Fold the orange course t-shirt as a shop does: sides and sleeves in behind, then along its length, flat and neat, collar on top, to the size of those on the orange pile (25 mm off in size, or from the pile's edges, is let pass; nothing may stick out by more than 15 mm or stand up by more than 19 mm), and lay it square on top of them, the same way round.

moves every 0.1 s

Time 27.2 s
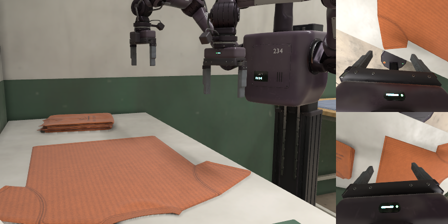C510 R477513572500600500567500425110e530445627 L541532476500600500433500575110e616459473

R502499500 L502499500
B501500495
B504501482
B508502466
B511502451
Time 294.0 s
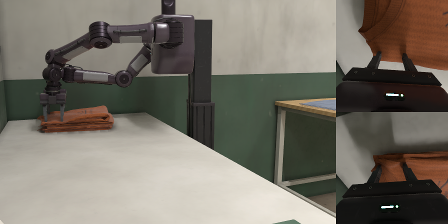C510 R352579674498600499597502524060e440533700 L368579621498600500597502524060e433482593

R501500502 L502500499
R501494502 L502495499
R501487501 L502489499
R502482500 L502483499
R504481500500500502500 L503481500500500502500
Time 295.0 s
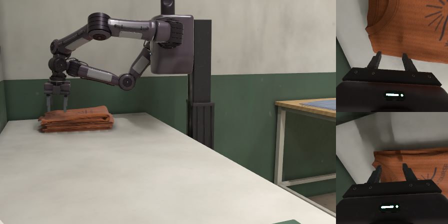C510 R357567674491600498597509524060e445539701 L372567622492600498597508524060e435473583

R515495502499500502500 L513495504500500502500
R512497501499500502500 L511496504500500502500
R507499500
hold
L501500500
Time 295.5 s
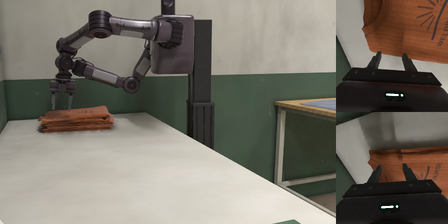C510 R362565675488599497596512523060e450542702 L376565623489599497597511524060e437472579

hold
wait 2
L502499500
hold
hold
L502500500e499497504
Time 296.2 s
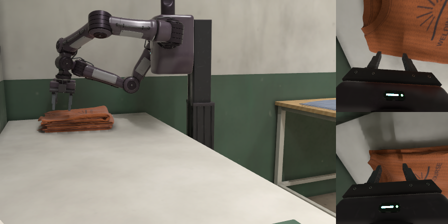C510 R362566675488599497596512523060e450542702 L377566624490599497597511524060e437472579

R501500501
Re499494502 Le498499504
R501500500e500490502 L501500500e498499504
Re501488501 Le498496505
Re502486501 Le498495505
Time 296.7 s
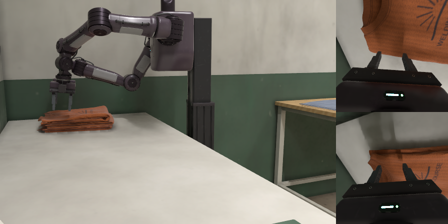C510 R361566675488599497596512523060e451539702 L377566624490599497597511524060e436470580

Re502484502 Le497494505
Re502482502 Le497494506
Re502482501 Le498493506
Re501482500 Le498493507
Re501482501 Le498494507
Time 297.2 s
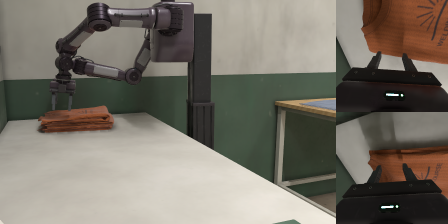C510 R361566675488599497597512523060e453530703 L377566624490599497597511524060e435465582

Re500482501 Le498495506
Re500484500 Le499495506
Re499486500 L502499500e499496506
R501498501 Le499497505
L501498500
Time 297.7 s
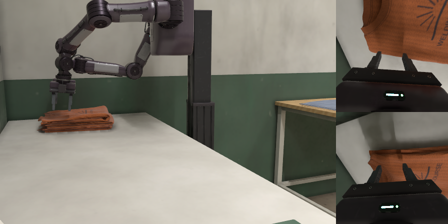C510 R361566675488599497596512523060e454523704 L377566623490599497597511524060e435462583

hold
hold
hold
R503499500 L503499500
R511499502 L511499501500500499500
R520498504 L519498503
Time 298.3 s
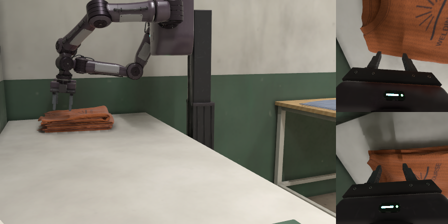C510 R363566675488599497596512523060e456524704 L378566624490600497597510524060e435461583

R525498505501500499500 L522498504
R525499506501500498500 L523499504500500499500
R523500506500500498500 L522500504
R522501506500500498500 L520501504501500498500
R521502505501500498500 L518502503
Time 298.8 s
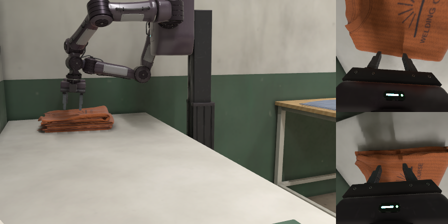C510 R376566678491600498597510523060e466528707 L390566626492600498597508524060e437461577

R519502504501500498500 L517502503500500499500
R515501503500500498500 L514501502500500498500
R512502503500500498500 L511501502
R507504501501500498500 L507504501501500499500
R503506500 L503507501501500499500
